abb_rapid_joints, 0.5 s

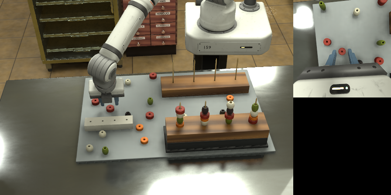R joints 34 56 66 -14 76 -34, 546 -393 950, -37 -4 -93, -10 99 0, 37. Torso joints 554. Camera 1651 -162 1930, -75 -7 -65, -6 100 -4
MoveAbsJ [34.1,55.6,66.0,-14.2,75.9,-34.3], vmax, fine, tool0;
g_MoveTo 37.2;
Set_torso [553.9];

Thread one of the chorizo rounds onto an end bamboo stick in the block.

MoveAbsJ [34.2,56.9,66.2,-14.2,74.5,-33.6], vmax, fine, tool0;
